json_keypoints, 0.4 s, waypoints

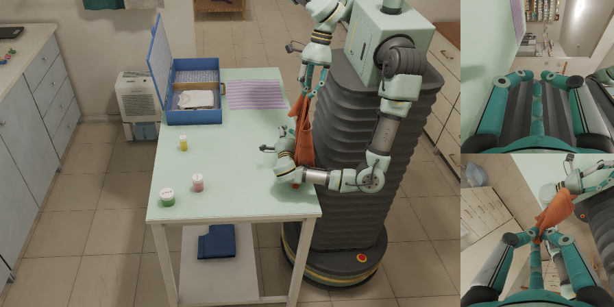R 330 225 1240, 20 30 -93, -87 -38 -31, 0, tips 0 -4 147, 2 10 146, -11 2 149. L 333 38 942, -18 -98 0, 49 -9 87, 15, tips 0 16 147, 14 -8 147, -13 -8 146. Base. Camera 616 1196 1855, -4 -75 -66, -100 5 -1
{"right": {"points": [306.1, 189.2, 1352.6, 338.7, 228.9, 1243.6, 321.0, 221.1, 1237.4], "thumb": [0.0, -3.6, 146.8], "index": [1.7, 9.5, 146.1], "middle": [-11.0, 2.2, 149.0]}, "left": {"points": [354.3, 156.0, 942.0, 341.3, 36.3, 956.9, 324.0, 39.6, 926.3], "thumb": [0.0, 15.8, 146.5], "index": [13.7, -7.7, 146.5], "middle": [-13.3, -7.9, 146.3]}, "base": [0.0, 0.0, 0.000]}

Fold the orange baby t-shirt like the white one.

{"right": {"points": [326.3, 186.9, 1351.1, 380.3, 236.3, 1249.9, 319.9, 209.6, 1228.4], "thumb": [0.0, 27.1, 123.2], "index": [-28.7, -16.9, 111.3], "middle": [31.1, -17.8, 108.8]}, "left": {"points": [345.4, 160.8, 939.6, 332.6, 41.1, 954.5, 315.3, 44.4, 923.9], "thumb": [0.0, 15.9, 146.5], "index": [14.0, -7.9, 146.7], "middle": [-13.6, -8.1, 146.4]}, "base": [-0.2, -0.2, 0.000]}
